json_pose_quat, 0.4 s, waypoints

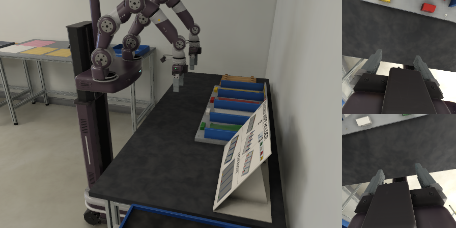R 418 -93 1048, 0 0 -100, -1 -100 0, 88. L 425 292 1051, 1 0 -100, -1 -100 0, 91. Base. Camera 726 -1457 1567, -22 87 -44, 97 25 0
{"right": {"position": [0.418, -0.093, 1.048], "rotation": [0.000, 1.000, -0.006, 0.000], "gripper": 0.088}, "left": {"position": [0.425, 0.292, 1.051], "rotation": [0.001, -1.000, 0.007, -0.005], "gripper": 0.091}, "base": [0.000, 0.000, 0.000]}

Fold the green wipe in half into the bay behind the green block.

{"right": {"position": [0.423, -0.093, 1.046], "rotation": [0.000, 1.000, -0.006, -0.003]}, "left": {"position": [0.430, 0.292, 1.049], "rotation": [0.001, -1.000, 0.007, -0.002]}, "base": [0.000, 0.000, -0.001]}
